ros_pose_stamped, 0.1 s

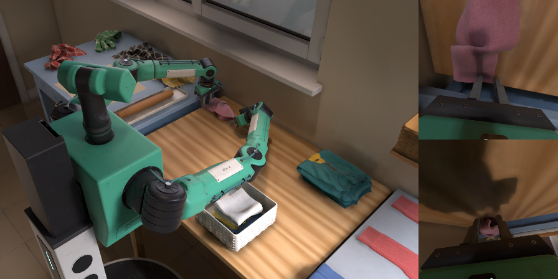R 784 154 25, 9 76 -64, -99 12 1, 38. L 783 353 27, 7 13 -99, -100 1 -7, 26. Base. Camera -336 -861 1114, 54 57 -62, 73 -69 0
right_pose: {position: {x: 0.7844, y: 0.1535, z: 0.0246}, orientation: {x: -0.598, y: 0.680, z: 0.284, w: 0.315}}
right_gripper: {position: 0.0381}
left_pose: {position: {x: 0.7829, y: 0.3529, z: 0.0274}, orientation: {x: -0.702, y: 0.708, z: 0.021, w: 0.068}}
left_gripper: {position: 0.0263}
base: {forward: 0.0000, left: 0.0000, turn_left: 0.000}

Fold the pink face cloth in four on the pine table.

right_pose: {position: {x: 0.7854, y: 0.1598, z: 0.0191}, orientation: {x: -0.598, y: 0.681, z: 0.283, w: 0.316}}
left_pose: {position: {x: 0.7822, y: 0.3532, z: 0.0246}, orientation: {x: -0.702, y: 0.708, z: 0.021, w: 0.068}}
